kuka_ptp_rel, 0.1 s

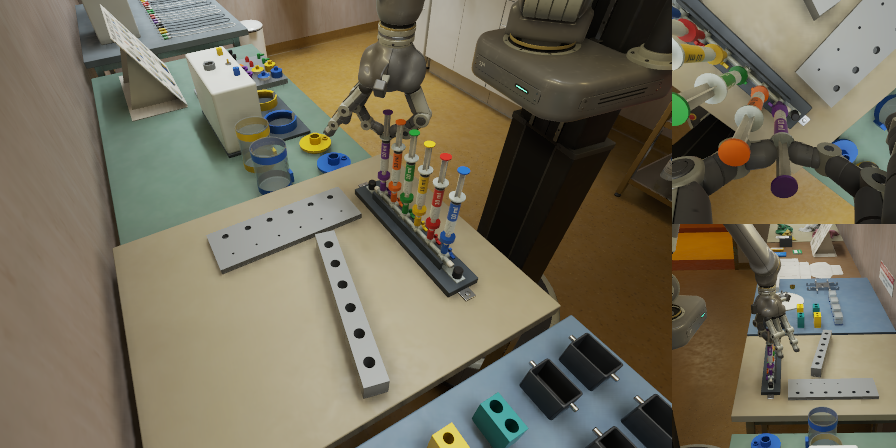R joints -42 13 -36 136 -2 39 32, 422 39 190, 2 -5 -100, 75 -66 5, 9, tips 0 -19 158, 30 106 171, 0 13 161, -30 95 176. Torso joints 872. Base. Camera 727 634 599, -22 -68 -70, -94 34 -4

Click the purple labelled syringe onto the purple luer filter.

PTP_REL {A1 -0.56, A2 -1.14, A3 -0.50, A4 -0.15, A5 -1.56, A6 1.24, A7 0.70}
GRIP(16.2)
SET_thumb({thumb_x 0.0, thumb_y -2.6, thumb_z 0.0})
SET_index({index_x 0.0, index_y -1.7, index_z 0.7})
SET_middle({middle_x 0.0, middle_y 1.8, middle_z 0.1})
